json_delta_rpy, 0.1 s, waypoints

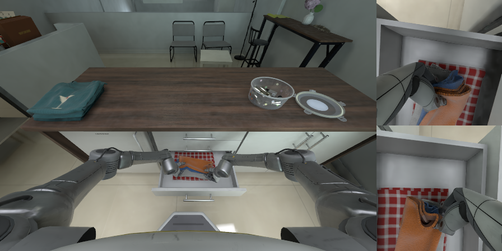R 477 -135 474, 44 64 -63, -36 -52 -77, 5, tips 16 36 135, 27 57 137, 6 57 138, -11 51 131. L 526 41 474, 61 -59 -53, 38 -37 85, 9, tips 15 -31 135, 26 -55 136, 7 -57 138, -11 -53 132. Base. Head 0 49. Camera 133 0 1379, 66 0 -75, 0 -100 0

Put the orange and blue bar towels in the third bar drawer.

{"right": {"position": {"x": -2.4, "y": -1.2, "z": -0.1}, "rotation": {"roll": -0.5, "pitch": 0.1, "yaw": 1.0}, "grip": 0.00, "thumb": {"thumb_x": 0.0, "thumb_y": 12.0, "thumb_z": -5.0}, "index": {"index_x": -2.0, "index_y": 2.0, "index_z": -1.0}, "middle": {"middle_x": 1.0, "middle_y": 6.0, "middle_z": -3.0}, "ring": {"ring_x": 0.0, "ring_y": 20.0, "ring_z": 2.0}}, "left": {"position": {"x": 1.0, "y": -0.1, "z": 0.9}, "rotation": {"roll": 0.1, "pitch": 0.2, "yaw": 0.1}, "grip": 0.00, "thumb": {"thumb_x": 6.8, "thumb_y": -48.3, "thumb_z": -23.0}, "index": {"index_x": -7.9, "index_y": 26.9, "index_z": -13.3}, "middle": {"middle_x": -2.3, "middle_y": 18.5, "middle_z": -10.3}, "ring": {"ring_x": 0.0, "ring_y": 5.9, "ring_z": -2.9}}, "base": {"forward": -0.5, "left": -0.3, "turn_left": 0.0}, "head": {"pan": 0.7, "tilt": -0.5}}
